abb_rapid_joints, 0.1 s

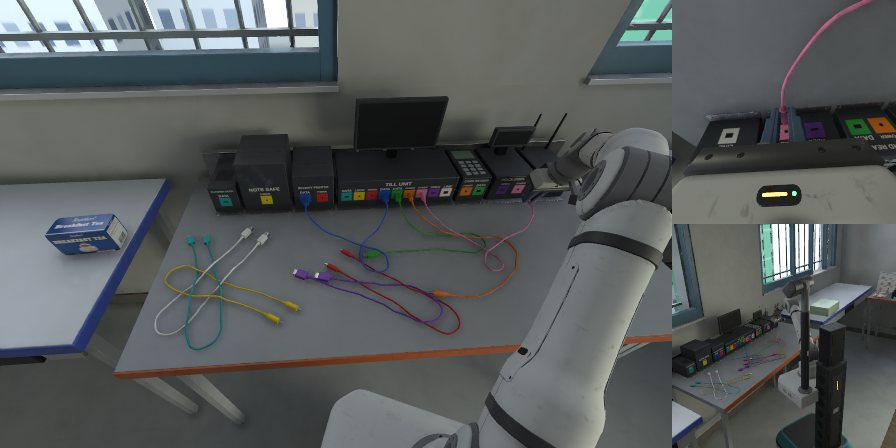R joints 17 49 65 16 51 -47, 782 -175 54, 33 13 -94, -36 93 0, 11. Torso joints 391. Base. Head 17 46. Camera 1 174 603, 66 21 -72, 30 -95 0
MoveAbsJ [17.4,48.8,64.8,16.4,51.2,-47.4], vmax, fine, tool0;
g_MoveTo 10.6;
Set_torso [390.8];
Set_base [0.0,0.0,0.0];
Set_head [17.4,45.8];

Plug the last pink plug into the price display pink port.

MoveAbsJ [16.9,49.9,62.9,16.9,51.2,-47.1], vmax, fine, tool0;
g_MoveTo 5.9;
Set_base [0.1,0.0,0.0];
